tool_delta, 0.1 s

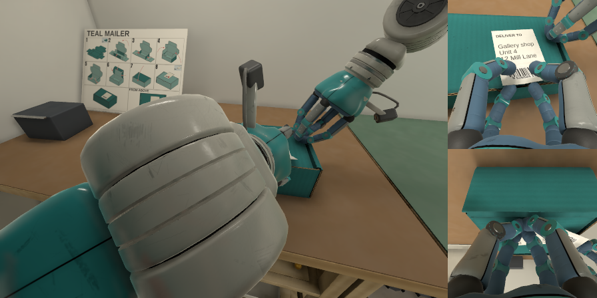R 158 175 305, -46 88 9, -74 -33 -58, 0, tips 0 -4 123, 6 0 123, 0 5 122, -6 0 124. L 66 161 227, 39 46 80, 67 -73 9, 26, tips 0 20 123, 19 0 123, 0 -20 123, -20 0 123. Base. Head 13 34. Camera 258, 0 56 83, 100 0 0

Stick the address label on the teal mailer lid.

R503498505500501500500t500526479i466500468m500467469r536500466 L503503505500500500499t500501500i500500500m500501501r499500500 B500500500
